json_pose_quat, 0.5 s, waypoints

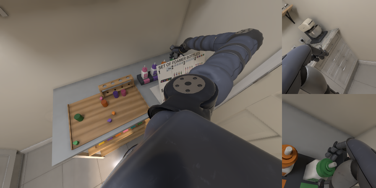R 286 -798 125, -1 1 -100, 71 -70 -1, 50, tips 15 14 124, 24 79 125, 6 79 125, -10 41 66, -21 39 60. L 429 419 316, 32 11 -94, -88 -32 -34, 96, tips 15 12 123, 21 -106 124, 4 -106 125, -13 -107 122, -28 -104 102. Base. Head -54 55. Camera 93 -58 633, 34 -46 -82, -81 -59 0
{"right": {"position": [0.286, -0.798, 0.125], "rotation": [0.006, -0.923, -0.384, 0.001], "gripper": 0.050, "thumb": [0.015, 0.014, 0.124], "index": [0.024, 0.079, 0.125], "middle": [0.006, 0.079, 0.125], "ring": [-0.010, 0.041, 0.066], "little": [-0.021, 0.039, 0.060]}, "left": {"position": [0.429, 0.419, 0.316], "rotation": [0.142, -0.806, 0.566, -0.101], "gripper": 0.096, "thumb": [0.015, 0.012, 0.123], "index": [0.021, -0.106, 0.124], "middle": [0.004, -0.106, 0.125], "ring": [-0.013, -0.107, 0.122], "little": [-0.028, -0.104, 0.102]}, "base": [0.000, 0.000, 0.000], "head": [-0.942, 0.961]}

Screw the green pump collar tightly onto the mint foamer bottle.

{"right": {"position": [0.286, -0.799, 0.125], "rotation": [0.004, -0.880, -0.475, 0.002], "gripper": 0.051, "index": [0.024, 0.080, 0.125], "ring": [-0.010, 0.041, 0.065], "little": [-0.021, 0.040, 0.060]}, "head": [-0.941, 0.961]}
